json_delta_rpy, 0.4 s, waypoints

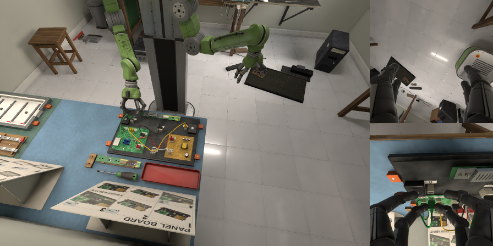R 419 -81 63, 58 1 -81, -1 100 1, 44, tips 18 -30 130, 18 30 131, -18 13 145, -18 -13 145. L 126 524 175, -17 20 -96, 35 -90 -25, 126, tips 18 74 147, 18 -74 147, -18 -74 147, -18 74 147. Base. Camera 925 280 825, -55 -8 -83, -16 99 1

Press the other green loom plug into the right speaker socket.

{"right": {"position": {"x": -3.3, "y": -1.8, "z": -6.0}, "rotation": {"roll": -1.0, "pitch": -0.1, "yaw": -0.7}, "thumb": {"thumb_x": 0.0, "thumb_y": 0.1, "thumb_z": 0.0}, "index": {"index_x": 0.0, "index_y": -0.7, "index_z": -0.6}, "middle": {"middle_x": 0.0, "middle_y": -17.3, "middle_z": -7.8}, "ring": {"ring_x": 0.0, "ring_y": 17.1, "ring_z": -7.8}}, "left": {"position": {"x": -0.1, "y": 0.1, "z": 0.0}}}
